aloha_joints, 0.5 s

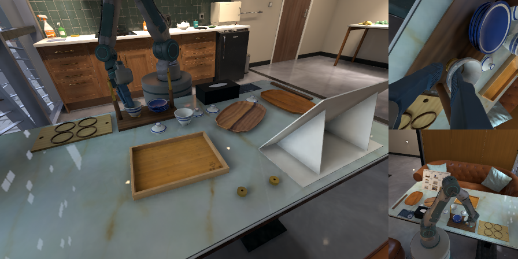R joints 83 21 134 56 35 -43, 198 -376 806, 48 0 -88, 88 1 48, 23. Torso joints 56. Base. Camera 988 -703 1187, -60 57 -56, 71 71 -3
[1.444, 0.365, 2.336, 0.984, 0.609, -0.752, 0.26, 0.056, 0.000, 0.000, 0.000]

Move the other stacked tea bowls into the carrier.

[1.403, 0.221, 2.316, 0.807, 0.724, -0.563, 0.34, 0.056, 0.000, 0.000, 0.000]
